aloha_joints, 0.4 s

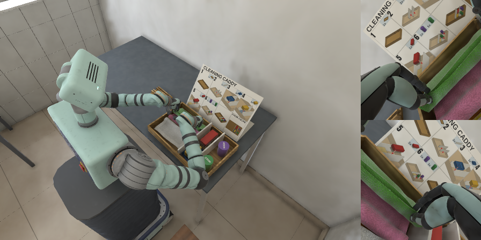R joints 42 30 -47 104 40 -97 90, 516 -90 883, 11 1 -99, 99 0 11, 3, tips 14 30 104, 19 46 105, 5 46 105. L joints 38 25 -42 103 37 -99 85, 517 85 884, 11 0 -99, -99 0 -11, 2, tips 13 -27 105, 18 -42 105, 2 -42 105. Torso joints 287. Base. Camera -53 -558 1858, 43 46 -78, 73 -68 0
[0.670, 0.429, -0.730, 1.798, 0.644, -1.729, 1.486, 0.03, 0.013, -0.027, 0.105, 0.018, -0.042, 0.105, 0.002, -0.042, 0.105, 0.728, 0.518, -0.821, 1.814, 0.698, -1.690, 1.571, 0.04, 0.014, 0.030, 0.104, 0.019, 0.046, 0.105, 0.005, 0.046, 0.105, 0.287, 0.000, 0.000, 0.000]

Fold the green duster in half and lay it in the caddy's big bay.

[0.600, 0.443, -0.775, 1.868, 0.537, -1.705, 1.523, 0.00, 0.016, -0.059, 0.089, 0.015, -0.020, 0.094, 0.005, -0.031, 0.099, 0.658, 0.531, -0.859, 1.882, 0.587, -1.669, 1.610, 0.00, 0.017, 0.059, 0.090, 0.017, 0.031, 0.096, 0.004, 0.037, 0.100, 0.288, 0.000, 0.000, 0.000]
